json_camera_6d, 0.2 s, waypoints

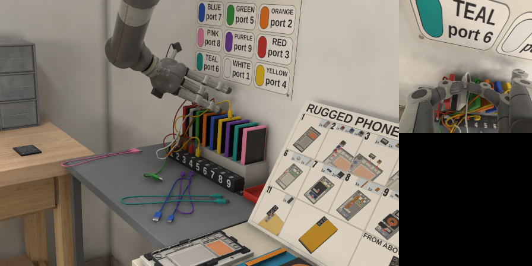R -1 -104 1333, 69 41 59, 61 10 -79, 4, tips 0 -15 159, 30 107 171, 0 12 160, -30 95 176. Base. Camera 473, 4 -96 -29
{"arm": {"position": [-0.001, -0.104, 1.333], "rotation": [0.387, -0.905, 0.180, 0.610, 0.104, -0.786], "gripper": 0.004, "thumb": [0.000, -0.015, 0.159], "index": [0.030, 0.107, 0.171], "middle": [0.000, 0.012, 0.160], "ring": [-0.030, 0.095, 0.176]}, "base": [0.000, 0.000, 0.000]}

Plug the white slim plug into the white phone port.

{"arm": {"position": [-0.001, -0.103, 1.335], "rotation": [0.378, -0.906, 0.190, 0.607, 0.087, -0.790], "gripper": 0.000, "thumb": [0.000, -0.003, 0.151], "index": [0.030, 0.109, 0.170], "middle": [0.000, -0.006, 0.149], "ring": [-0.030, 0.096, 0.176]}, "base": [0.000, 0.000, 0.000]}
